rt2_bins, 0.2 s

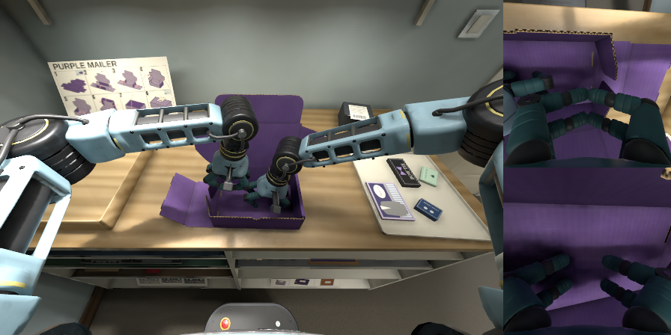R 421 -33 7, 0 24 -97, 1 97 24, 37, tips 19 -29 113, 19 25 110, -19 25 110, -19 -28 113. L 424 70 98, 1 20 -98, 3 98 20, 0, tips 19 7 108, 19 -6 109, -19 -6 109, -19 7 109. Base. Head 0 49. Camera 131 1 510, 66 0 -75, 0 -100 0

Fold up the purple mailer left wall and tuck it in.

0 127 126 121 132 126 128 225 128 136 124 128 120 123 128 121 124 128 137 122 128 127 128 128 128 128 254 128 128 128 128 128 128 128 128 128 128 128 128 128 128 128 128 128
